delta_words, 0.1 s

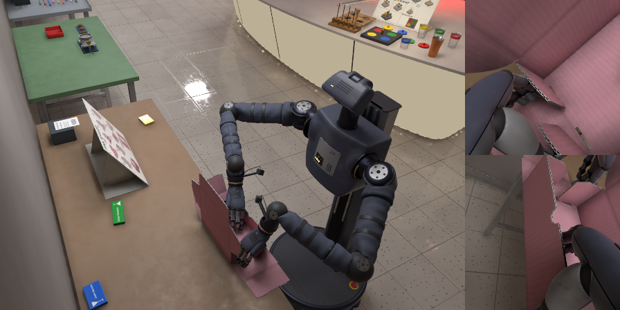R 56 1229 1081, -1 100 1, 6 1 -100, 96, tips 15 -14 122, 21 106 124, 4 108 124, -13 109 121, -28 106 101. L 103 1204 882, 14 99 7, 89 -16 42, 83, tips 15 2 124, 21 -95 125, 4 -96 125, -12 -97 122, -27 -97 106. Base. Camera 2045, 2 64 77, 100 -3 0

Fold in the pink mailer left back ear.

R down 4 away 2 tipaway 1t500500500i500502499m501496501r500499500l500500500 L left 18 down 4 away 28 tipnear 2 ccw 3 tipleft 3 open 1t500500500i501500501m500500500r500500500l500500500 B500500500
